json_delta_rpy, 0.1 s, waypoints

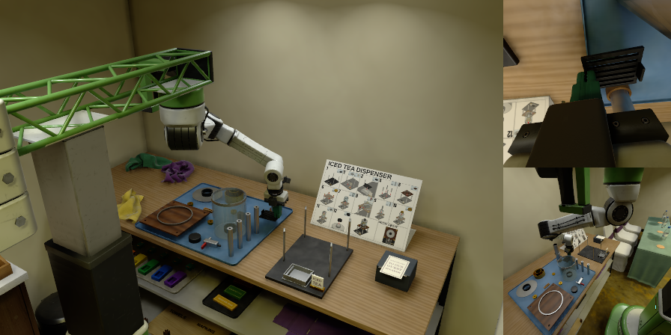R 792 -99 72, 17 0 -98, -4 100 -1, 3. Base. Camera -685 -869 1073, 77 47 -42, 51 -86 -2

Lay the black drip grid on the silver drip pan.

{"arm": {"position": {"x": -28.9, "y": -45.4, "z": 53.6}, "rotation": {"roll": 0.1, "pitch": 0.1, "yaw": 24.5}, "grip": 0.00}, "base": {"forward": -0.3, "left": -0.2, "turn_left": 0.0}}
